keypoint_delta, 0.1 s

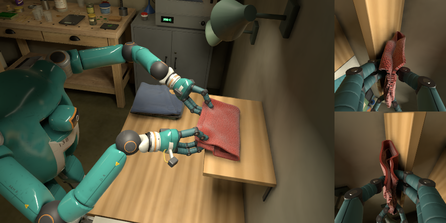R 127 580 520, 95 20 23, -21 98 3, 9, tips 0 -13 144, 12 14 146, -12 13 145. L 163 584 684, 77 30 -56, 31 -95 -7, 9, tips 0 13 145, 12 -13 146, -12 -13 146. Base. Camera 1783, 2 66 75, 100 -3 0

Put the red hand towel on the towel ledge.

R496502501499509499503491499t500510496i500492497m500493497 L495501501497509501503491499t500489495i500509497m500509497 B500500500
